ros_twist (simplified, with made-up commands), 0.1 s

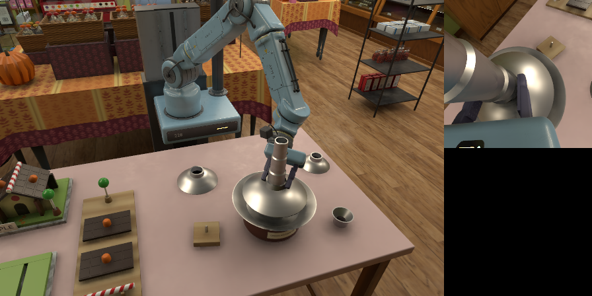R 652 113 155, 58 -58 -57, -71 -71 0, 52. Base. Camera 1188 -168 676, -78 23 -59, 29 96 0

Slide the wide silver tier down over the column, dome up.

twist: {linear: {x: 0.000, y: 0.000, z: 0.000}, angular: {x: 0.00, y: 0.00, z: 0.00}}
gripper: {position: 0.064}
cmd_vel: {linear: {x: 0.000, y: 0.000}, angular: {z: 0.00}}
